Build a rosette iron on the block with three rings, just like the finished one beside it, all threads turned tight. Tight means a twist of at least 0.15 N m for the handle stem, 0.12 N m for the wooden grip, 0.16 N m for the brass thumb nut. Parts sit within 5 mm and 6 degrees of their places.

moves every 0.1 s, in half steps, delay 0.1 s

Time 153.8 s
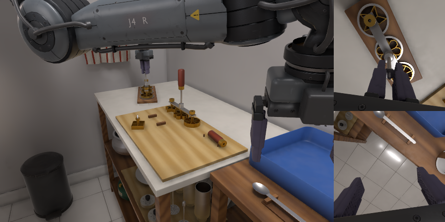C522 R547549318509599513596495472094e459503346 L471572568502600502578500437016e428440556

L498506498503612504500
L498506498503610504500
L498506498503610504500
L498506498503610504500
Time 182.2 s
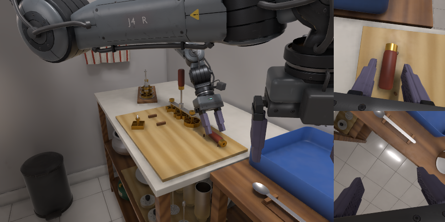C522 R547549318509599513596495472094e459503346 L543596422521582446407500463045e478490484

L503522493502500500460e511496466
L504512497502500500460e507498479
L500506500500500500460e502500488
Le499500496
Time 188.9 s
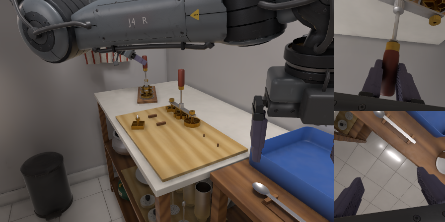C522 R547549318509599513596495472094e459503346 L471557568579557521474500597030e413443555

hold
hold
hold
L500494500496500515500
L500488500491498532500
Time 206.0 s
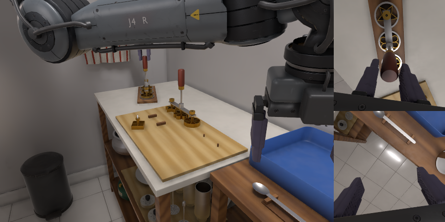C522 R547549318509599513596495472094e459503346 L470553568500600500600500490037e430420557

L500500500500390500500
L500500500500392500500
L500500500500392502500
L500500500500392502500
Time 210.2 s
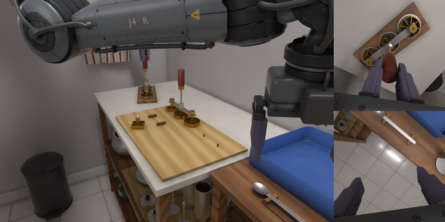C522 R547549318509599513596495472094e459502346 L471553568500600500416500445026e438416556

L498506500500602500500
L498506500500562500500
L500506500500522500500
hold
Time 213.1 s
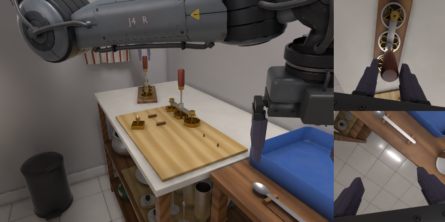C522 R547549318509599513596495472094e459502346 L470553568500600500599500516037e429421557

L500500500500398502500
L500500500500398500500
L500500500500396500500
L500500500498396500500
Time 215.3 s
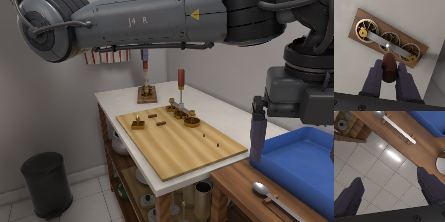C522 R547549318509599513596495472094e459502346 L471553568500600500471500596026e428422558

L500508498500610500500
L500508498500610500500
L500508498500612500500
L500508498500610500500
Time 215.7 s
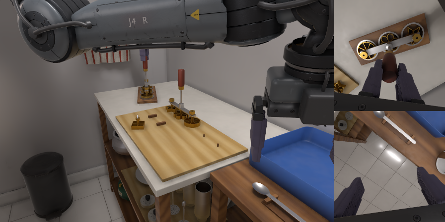C522 R547549318509599513596495472094e459502346 L470553568500600500552500586026e428422558

L499508496500610500500
L499508496500612500500
L499508496500612500500
L499508496500610500500
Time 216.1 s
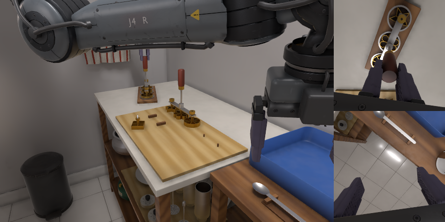C522 R547549318509599513596495472094e459502346 L471553568500600500598500519026e429422558

L499508496500610500500e508498501
Re500502500 L499508496500612500500
L497508496500610500500
L497508496500610500500
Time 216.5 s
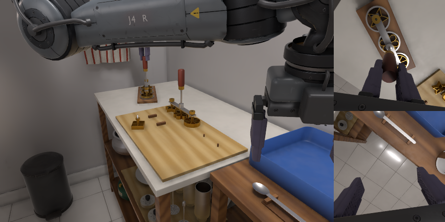C522 R547549318509599513596495472094e459502346 L471553568500600500580500440026e431421557

L497508496500610500500
L497506496500610500500
L498506498500610500500
L498506498500610500500
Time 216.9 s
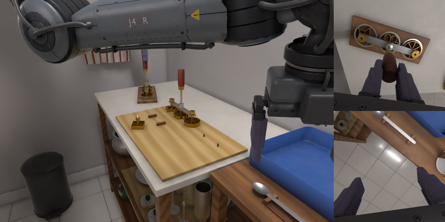C522 R547549318509599513596495472094e459503346 L471553568500600500509500400026e432420557

L498506498500610500500e500504500
L498506498500612500500
L498506498500612500500
L498506500500610500500
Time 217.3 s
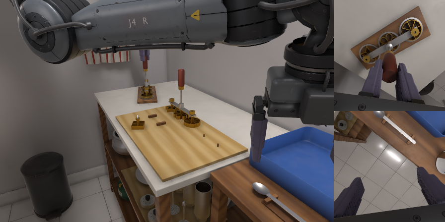C522 R547549318509599513596495472094e459503346 L471553568500600500432500426026e433419557

L498506500500602500500
L498506500500564500500
L498506500500524500500
hold
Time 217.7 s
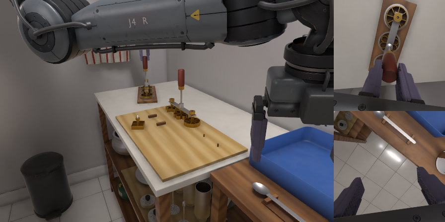C522 R547549318509599513596495472094e459503346 L471553568500600500401500485026e436417556

hold
L498506500500500500511
hold
hold
hold
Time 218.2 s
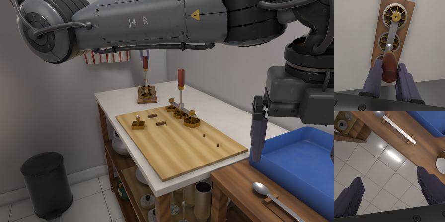C522 R547549318509599513596495472094e459503346 L471553568500600500401500488029e436417556

hold
L500500500
L500500500500494500500
L500500500500458500500
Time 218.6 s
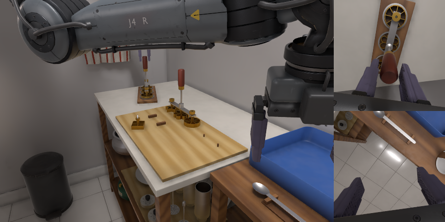C522 R547549318509599513596495472094e459503346 L471554568500600500401500487037e436418557

L500500500500418500500
L502498500500402500500
L500498500500400500500
L500498500500402500500
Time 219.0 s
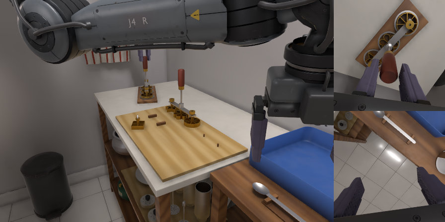C522 R547549318509599513596495472094e459503346 L471554568500600500426500433037e433419557

L500498498500400500500
L500498500500400500500
L500498500500400500500
L500498500500400500500
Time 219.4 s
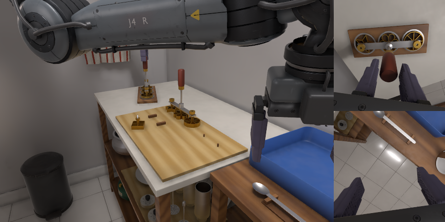C522 R547549318509599513596495472094e459503346 L471553568500600500503500400037e431420557

L500500500500400500500
L500500500500400500500
L500500500500400500500
L500500500500400500500
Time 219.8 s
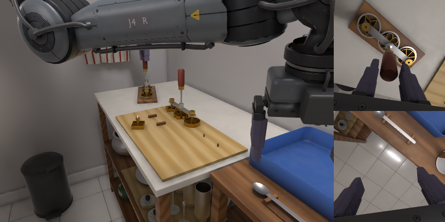C522 R547549318509599513596495472094e459503346 L470553568500600500571500430037e430421557

L500500500500400500500
L498500500500400502500
L500500500500400500500
L500500500500400500500
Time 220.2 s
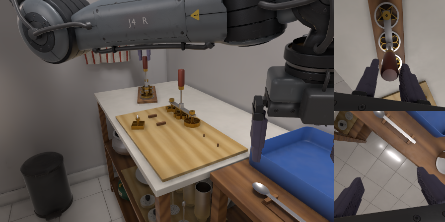C522 R547549318509599513596495472094e459503346 L470553568500600500599500490037e429421557

L500500500500400500500
L500500500500400500500
L500500500500400500500
L500500500500400500500
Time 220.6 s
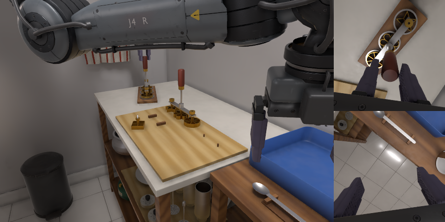C522 R547549318509599513596495472094e459503346 L471553568500600500579500562037e428422558

L500500500498400500500
L500500500498400500500
L500500500500408500463
L502500500500444500500
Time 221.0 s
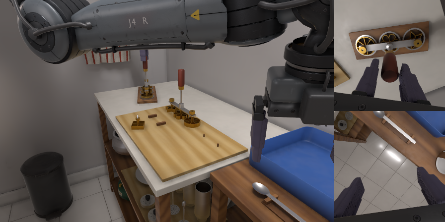C522 R547549318509599513596495472094e459503346 L470553568500600500514500599037e428422558

L500500500500480500500
hold
hold
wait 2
L498504500
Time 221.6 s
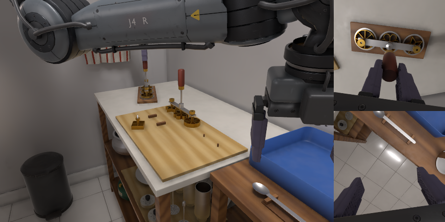C522 R547549318509599513596495472094e459503346 L471553568500600500498500600027e428422558

L498506500500508500500
L498508498500542500500
L498508498500580500500
L498508498500598500500
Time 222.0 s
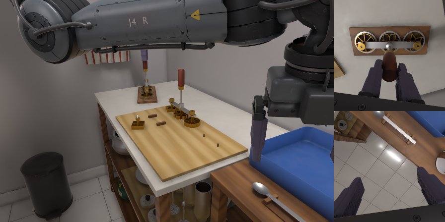C522 R547549318509599513596495472094e459503346 L471553568500600500529500596027e428422558

L498508498500602500500
L498508500500602500500
L498508500500602500500
L498508500502602500500
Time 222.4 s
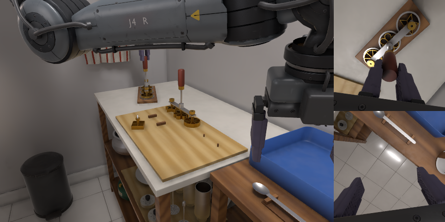C522 R547549318509599513596495472094e459503346 L471553568500600499587500549027e428422558

L498508500500602500500
L500508500500600500500
L500508498502600500500
L498508500500602498500
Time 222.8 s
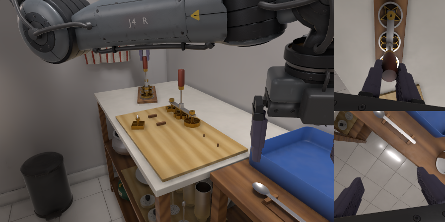C522 R547549318509599513596495472094e459503346 L471553568500600500599500484027e429422558

L500508500500602498500
L500508500500602500500
L500508500500602500500
L500508498500600498500
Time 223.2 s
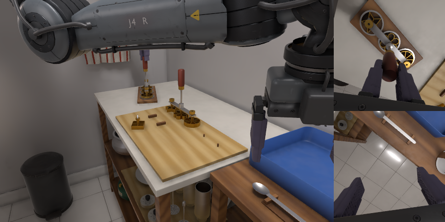C522 R547549318509599513596495472094e459503346 L471553568500600500560500420027e429422557

L500506498500600498500
L500506498500602500500e512498500
Re500498500 L500506498500602500500
L500506498500602498500e506500499
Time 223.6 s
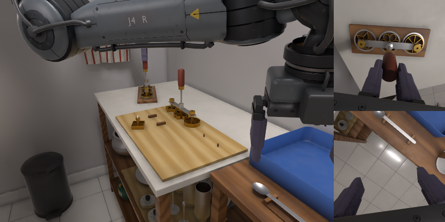C522 R547549318509599513596495472094e459502346 L471553568500600500487500401027e431421557

L500506498500602500500
L500506498500602500500
L500506498498602498500
L500506498498604500500
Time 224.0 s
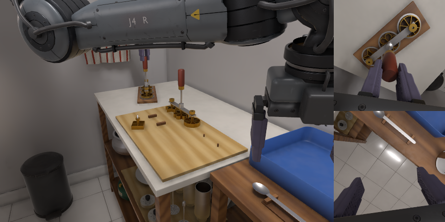C522 R547549318509599513596495472094e459503346 L471553568500600500423500437027e432419557

L498506500500596500500
L500504500500562500500
hold
hold
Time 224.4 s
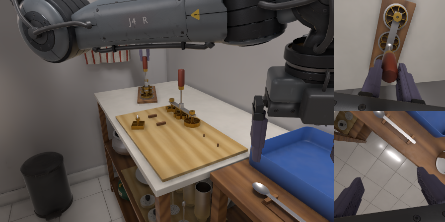C522 R547549318509599513596495472094e459503346 L471554568500600500401500486027e434419557

L500504498500504500500
hold
L500504498500502500518
hold
hold
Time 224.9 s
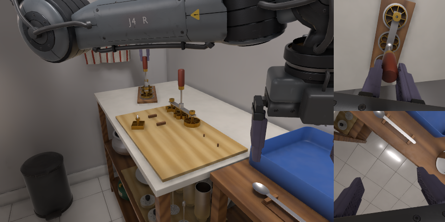C522 R547549318509599513596495472094e459503346 L471554568500600500401500487027e434419557

L500502498
hold
hold
hold
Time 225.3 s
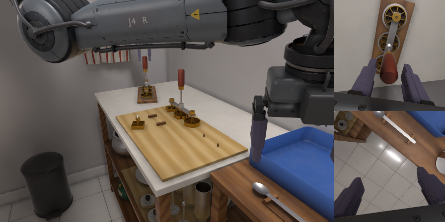C522 R547549318509599513596495472094e459503346 L470554568500600500401500487045e434419557

hold
L500462498502502498500
L495428491506502497515
L482438464523500489500
L465472430540500482528
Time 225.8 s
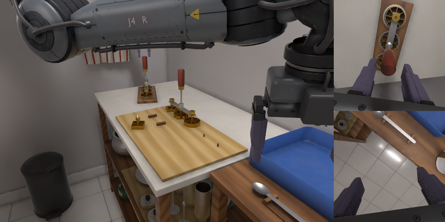C522 R547549318509599513596495472094e459502346 L470546567501600502401501488045e438408555

L457492415545500479500
L462498421543500477533
L470498438537500480500
L477498453528500486500
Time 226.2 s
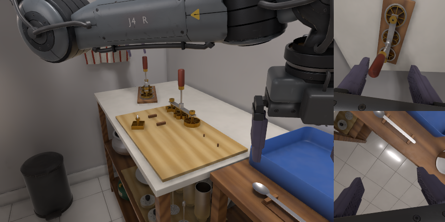C522 R547549318509599513596495472094e459503346 L462542550516593532402520491076e437405554

L489498477515500494500
hold
L502500502
hold
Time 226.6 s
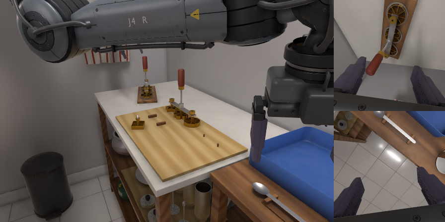C522 R547549318509599513596495472094e459503346 L459542544522587544404527495080e435412556

hold
hold
hold
hold
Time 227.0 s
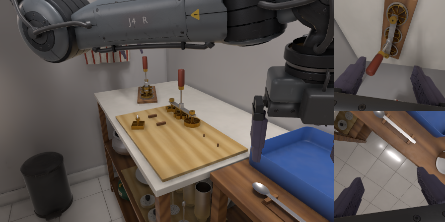C522 R547549318509599513596495472094e459503346 L459542544522587544404527495080e435412556

hold
hold
hold
hold
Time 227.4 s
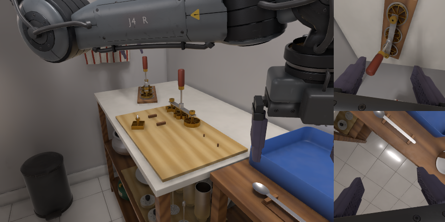C522 R547549318509599513596495472094e459503346 L459542544522587544404527495080e435412556

hold
hold
hold
hold
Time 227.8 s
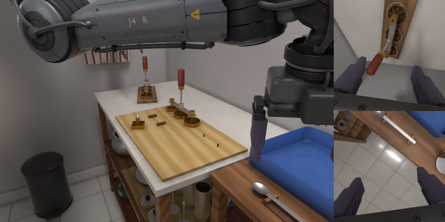C522 R547549318509599513596495472094e459503346 L459542544522587544404527495080e435412556

done
